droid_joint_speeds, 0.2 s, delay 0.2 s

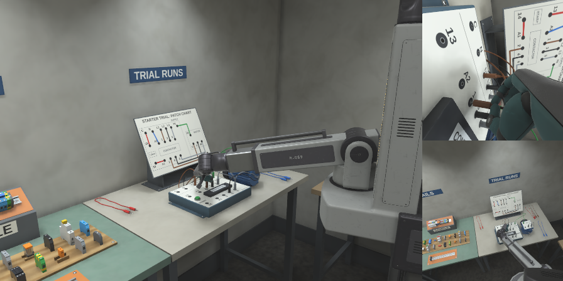R joints -5 78 85 -60 -64 32, 669 -109 81, -19 -68 -71, 94 -33 6, 0, tips 16 43 101, 19 55 103, 7 33 71, -8 29 64, -17 31 57. Torso joints 704. Base. Camera 34 1213 667, 41 -88 -26, -91 -42 -1

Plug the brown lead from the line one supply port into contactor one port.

[0.01, -0.04, 0.008, -0.02, 0.03, 0.04, 1.00, 0.006, 0.037, -0.025, 0.005, -0.031, -0.031, 0.000, 0.000, 0.000, 0.000, 0.000, 0.000, 0.000, 0.000, 0.000, 0.000, 0.000, 0.000, 0.00]
